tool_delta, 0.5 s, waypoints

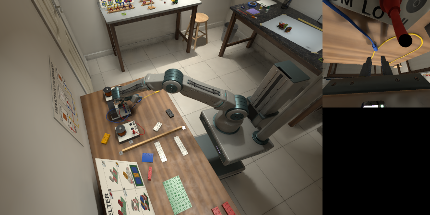R -159 905 734, 42 74 52, -78 0 63, 24. Base. Camera 957, 0 82 58, 100 0 0

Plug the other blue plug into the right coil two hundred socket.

R528498534491501489495 B500500500
